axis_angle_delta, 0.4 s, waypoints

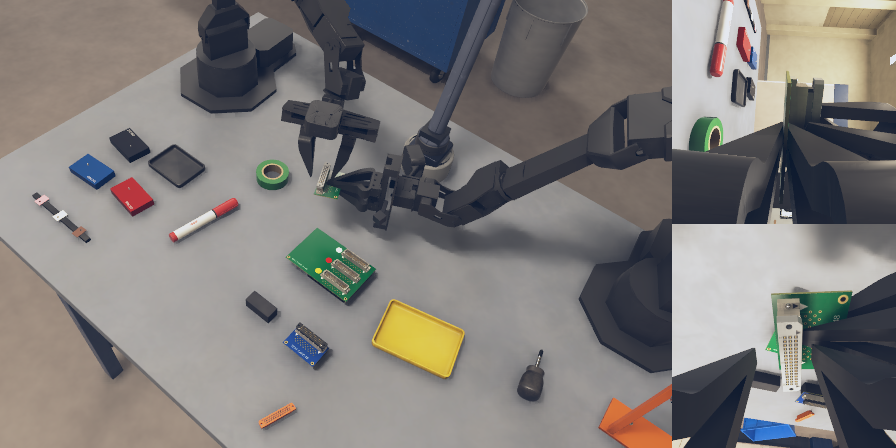R 254 -85 136, 36 14 -92, -38 93 -1, 32. L 240 -66 113, 37 -93 -3, 0 -3 100, 0. Camera 780 241 811, -54 -29 -79, -57 82 9

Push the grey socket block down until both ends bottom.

right position: 0.4 0.1 2.6; rotation: 0.24 0.24 -0.94 11.7
left position: 0.0 0.0 0.0; rotation: -0.39 -0.88 0.26 0.1; gripper: 0.0
